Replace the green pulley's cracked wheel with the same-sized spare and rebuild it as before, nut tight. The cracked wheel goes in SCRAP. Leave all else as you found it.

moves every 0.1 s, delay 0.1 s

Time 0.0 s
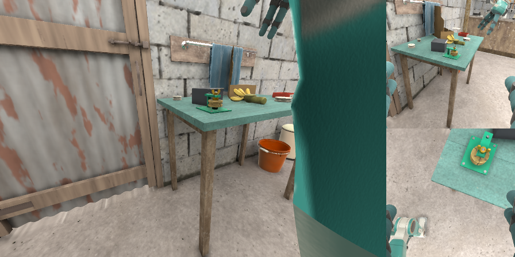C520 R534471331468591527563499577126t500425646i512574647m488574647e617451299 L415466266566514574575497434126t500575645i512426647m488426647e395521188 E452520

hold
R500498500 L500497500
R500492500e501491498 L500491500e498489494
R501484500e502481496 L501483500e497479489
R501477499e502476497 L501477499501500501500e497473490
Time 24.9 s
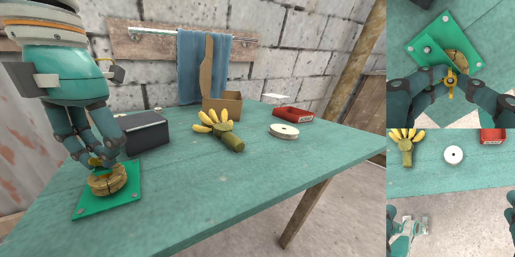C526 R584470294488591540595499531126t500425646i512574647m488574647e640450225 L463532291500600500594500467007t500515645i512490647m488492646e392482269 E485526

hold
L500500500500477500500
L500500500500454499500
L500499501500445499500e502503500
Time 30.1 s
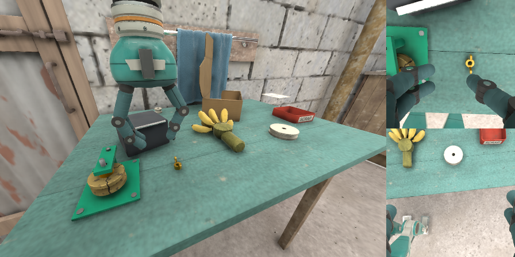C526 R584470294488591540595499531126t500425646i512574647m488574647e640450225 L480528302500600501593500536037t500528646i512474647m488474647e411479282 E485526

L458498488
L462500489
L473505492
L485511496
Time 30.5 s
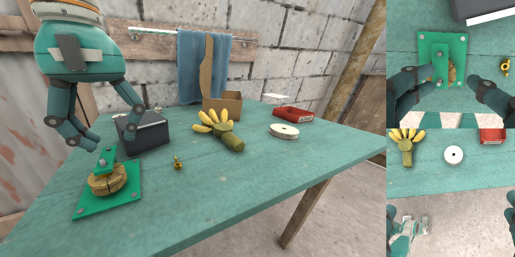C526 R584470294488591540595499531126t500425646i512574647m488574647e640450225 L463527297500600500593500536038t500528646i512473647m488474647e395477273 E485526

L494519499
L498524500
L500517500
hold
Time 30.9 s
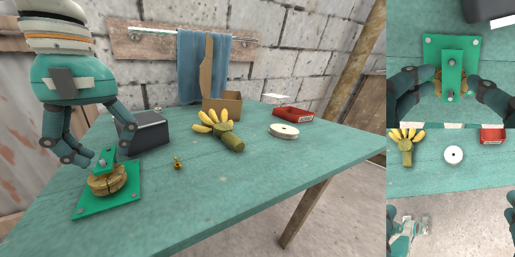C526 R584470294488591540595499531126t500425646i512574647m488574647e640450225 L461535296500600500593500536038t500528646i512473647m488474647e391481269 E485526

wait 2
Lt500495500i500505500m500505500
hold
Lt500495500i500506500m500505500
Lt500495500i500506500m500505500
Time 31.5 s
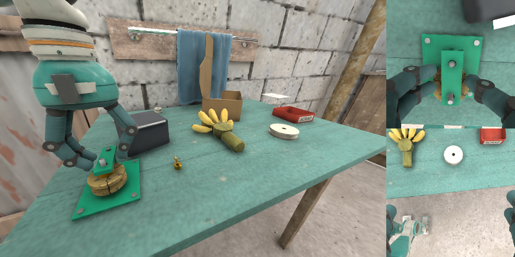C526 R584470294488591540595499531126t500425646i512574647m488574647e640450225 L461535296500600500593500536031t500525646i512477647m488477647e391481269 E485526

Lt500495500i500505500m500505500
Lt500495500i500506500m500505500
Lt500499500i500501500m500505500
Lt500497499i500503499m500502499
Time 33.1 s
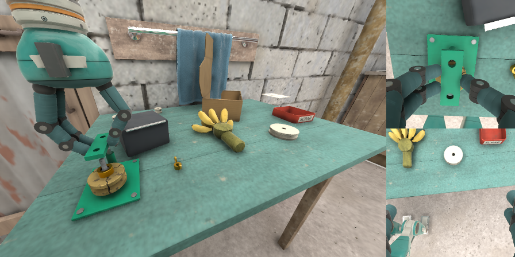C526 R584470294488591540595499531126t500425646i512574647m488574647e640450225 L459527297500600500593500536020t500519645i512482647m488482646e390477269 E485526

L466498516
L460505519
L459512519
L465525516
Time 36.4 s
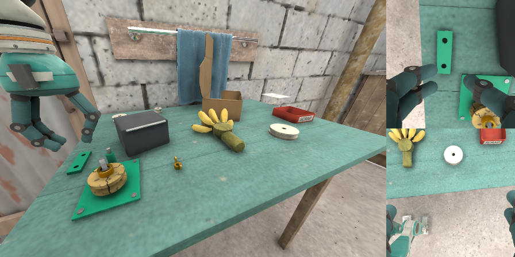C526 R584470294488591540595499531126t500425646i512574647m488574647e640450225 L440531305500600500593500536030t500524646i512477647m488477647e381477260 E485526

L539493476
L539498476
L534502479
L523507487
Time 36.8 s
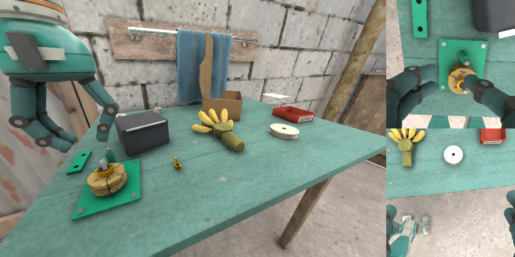C526 R584470294488591540595499531126t500425646i512574647m488574647e640450225 L456526295500600500593500536031t500525646i512477647m488477647e388477267 E485526

L512512494
L504519497
L501522499
L500519500
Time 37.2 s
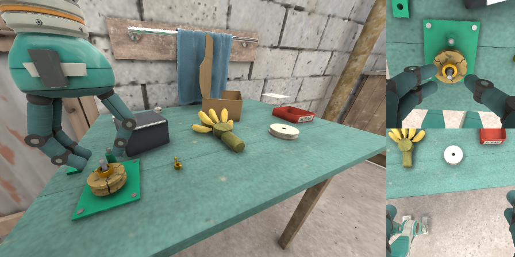C526 R584470294488591540595499531126t500425646i512574647m488574647e640450225 L463533291500600500593500536031t500525646i512477647m488477647e392483269 E485526

L500512500
L500506500
hold
hold
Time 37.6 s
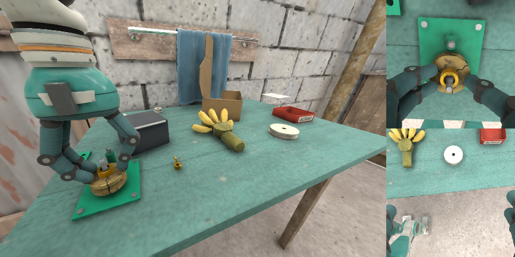C526 R584470294488591540595499531126t500425646i512574647m488574647e640450225 L463537292500600500593500536031t500525646i512477647m488477647e392484269 E485526

Lt500495500i500505500m500505500
hold
Lt500495500i500505500m500505500
Lt500501500i500505500m500505500
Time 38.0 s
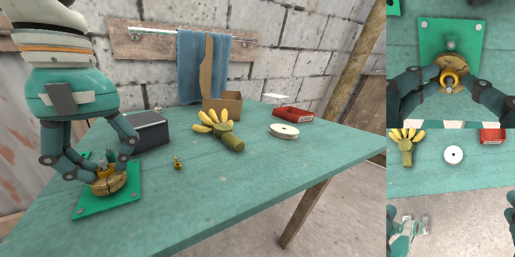C526 R584470294488591540595499531126t500425646i512574647m488574647e640450225 L463537292500600500593500536026t500522646i512480647m488480647e392484269 E485526

L499500500i500505500m500505500
Li500505500m500505500
Li500505500m500505500
Li500505500m500505500
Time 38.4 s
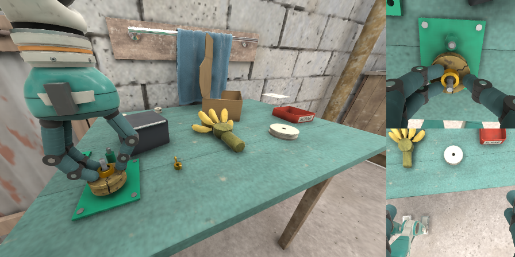C526 R584470294488591540595499531126t500425646i512574647m488574647e640450225 L463537292500600500593500536022t500523646i512485647m488485647e392484269 E485526

Li500502500m500501500
Lt500495499i500502499m500502499
Lt500492498i500504498m500504498
Lt500490497i500506497m500506497
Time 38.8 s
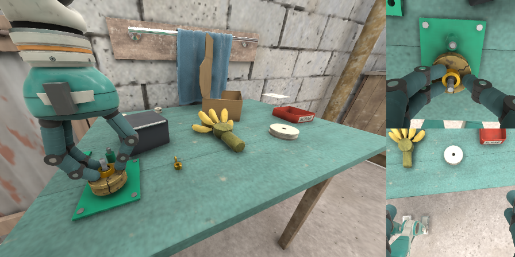C526 R584470294488591540595499531126t500425646i512574647m488574647e640450225 L463537292500600500593500536017t500521645i512487647m488487647e392484269 E485526

hold
Lt500493498i500507498m500507498
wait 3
L501493500
L501485500
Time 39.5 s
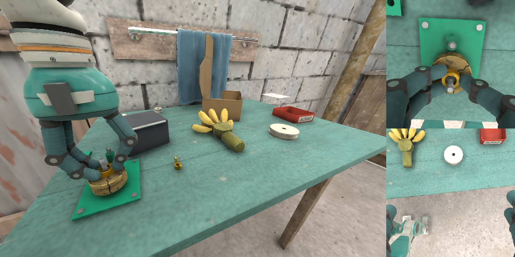C526 R584470294488591540595499531126t500425646i512574647m488574647e640450225 L463537291500600500593500536014t500518645i512488647m488488647e392484269 E485526

L501479500
L501477500
L505480500
L513486500
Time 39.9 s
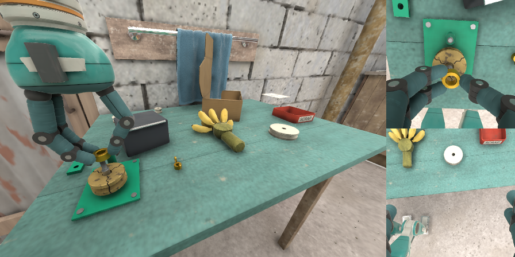C526 R584470294488591540595499531126t500425646i512574647m488574647e640450225 L463528292500600500593500536013t500519645i512488647m488488646e392480270 E485526

L529493499
L543499499
L550505499
L550512498
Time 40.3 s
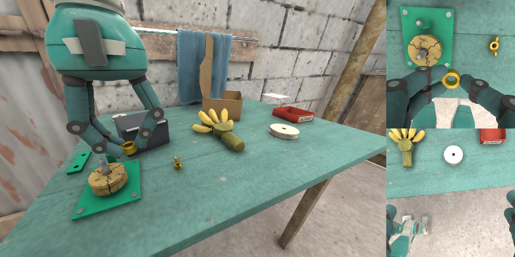C526 R584470294488591540595499531126t500425646i512574647m488574647e640450225 L477526291500600500593500536013t500519645i512488647m488488646e402479278 E485526

L542526498
L532537499
L521537500
L513530500
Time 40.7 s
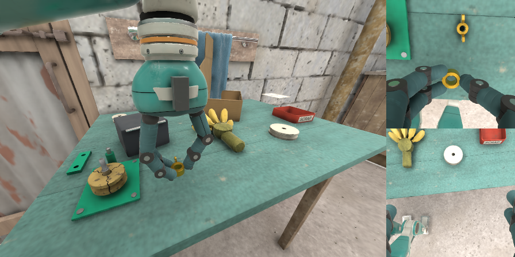C526 R584470294488591540595499531126t500425646i512574647m488574647e640450225 L494538291500600499593501536013t500519645i512488647m488488646e419486284 E485526

L506521500
L502514499
L499509500
L499505500
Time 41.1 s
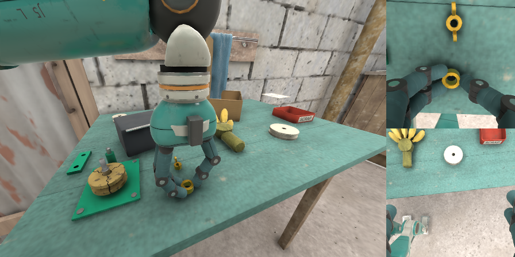C526 R584470294488591540595499531126t500425646i512574647m488574647e640450225 L496546290500600500593500536013t500519645i512488647m488488646e422491283 E485526

L500503500
L500501500
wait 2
Rt500508500i500492500m500492500 Lt500497499i500503499m500503499
Rt500512500i500488500m500488500 Lt500500499i500501500m500501500
Rt500511500i500489500m500489500 Lt500501500i500498500m500498500
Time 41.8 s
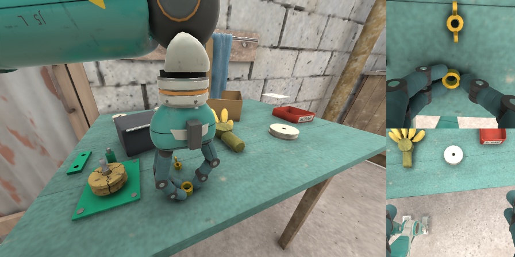C526 R584470294488591540595499531126t500427646i512572647m488572647e640450225 L496547291500600500593500536014t500519645i512488647m488488646e422492283 E485526

Rt500509499i500490499m500490499 Lt500502500i500497500m500497500
Rt500507500i500489500m500489500 Lt500503500i500495500m500495500
Rt500506500i500489500m500489500 Lt500508500i500487500m500487500
Rt500506500i500489500m500489500 Lt500519500i500477500m500477500
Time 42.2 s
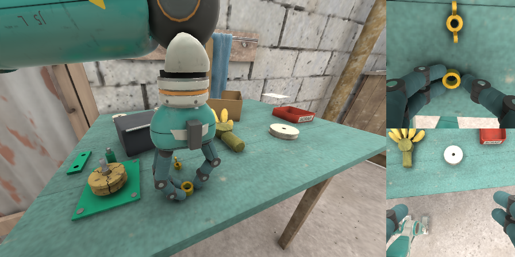C526 R584470294488591540595499531099t500441646i512556647m488556647e640450225 L496547291500600500593500536018t500521645i512486646m488486646e422492283 E485526

Rt500507500i500496500m500496500 Lt500529499i500467499m500467499
Rt500507500i500496500m500496500 Lt500532498i500463497m500463497
Rt500506500i500500499m500500499 Lt500513500i500469496m500469496
Rt500505501i500492500m500492500 Lt500499501i500486498m500486498
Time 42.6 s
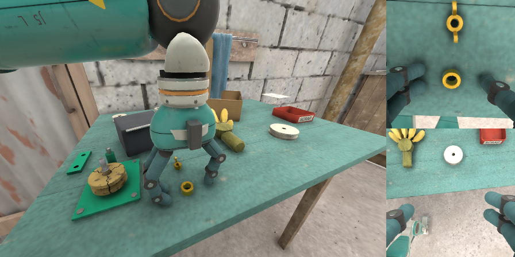C526 R584470294488591540595499531082t500448646i512548647m488548647e640450225 L496547291500600500593500536076t500549645i512456646m488456646e422492283 E485526

Rt500500499i500498500m500498500 Lt500493501i500505501m500505501
Rt500500499 Li500512503m500512503
Rt500512499i500491500m500491500 Li500511503m500511503
Rt500502500i500501500m500501500 Lt500498500
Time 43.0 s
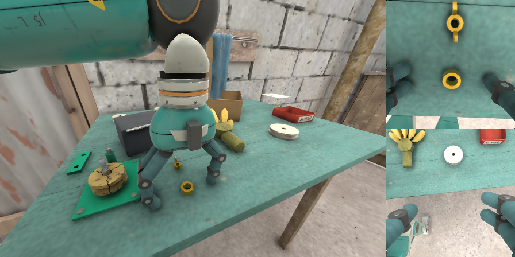C526 R584470294488591540595499531076t500451645i512544647m488544647e640450225 L496547291500600500593500536084t500548645i512448645m488448645e422492283 E485526

Lt500505501i500502501m500502501
Rt500496500 Lt500502500i500504500m500504500
Lt500496500i500508500m500508500
Lt500492500i500510500m500510500
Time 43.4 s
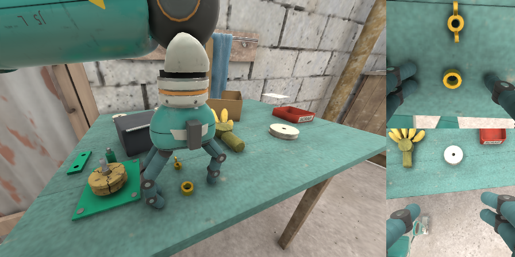C526 R584470294488591540595499531072t500454645i512544647m488544647e640450225 L496547290500600500593500536082t500550646i512452647m488452647e422492283 E485526

Lt500492500
Lt500501500i500497500m500497500
Li500494500m500494500
Li500493500m500493500
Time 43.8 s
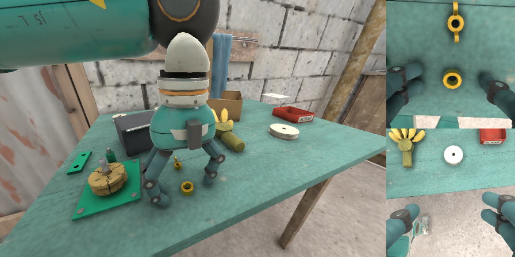C526 R584470294488591540595499531074t500454645i512545647m488545647e640450225 L496547291500600500593500536067t500543646i512459647m488459647e422492283 E485526

L500500500i500494500m500494500
hold
L500499500
L500493500i500501500m500501500
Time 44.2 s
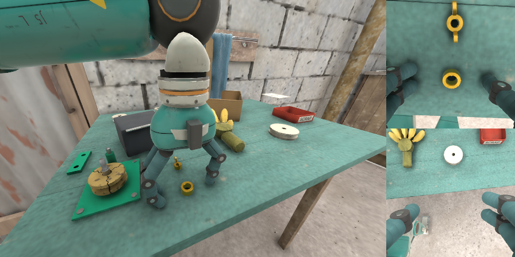C526 R584470294488591540595499531074t500454645i512545647m488545647e640450225 L496547291500600500593500536078t500546646i512452647m488452647e422492283 E485526

L500483500i500502500m500502500
L496476503501500500500
L490472508502500501500i500502500m500502500
L483468515503500501500
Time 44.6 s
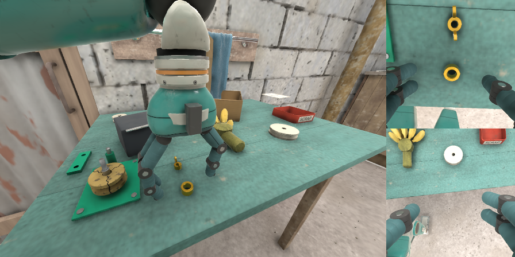C526 R584470294488591540595499531074t500454645i512545647m488545647e640450225 L496541291500600501593500536077t500547646i512453647m488453646e421488284 E485526

L475465521504501501500
L469466525504501501500
L465471529504501502500
L462479533505501502500
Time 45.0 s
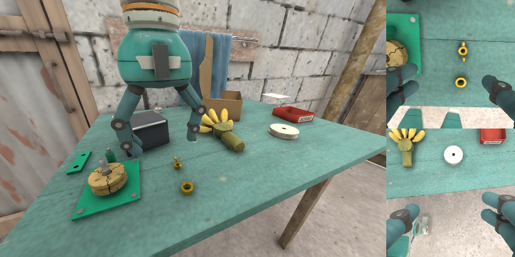C526 R584470294488591540595499531074t500454645i512545647m488545647e640450225 L486526299499600506594499535076t500547646i512454647m488454646e414479283 E485526

L460488534505501502500
L459495535505500502500
L459498536504500502500
L461500538504501502500
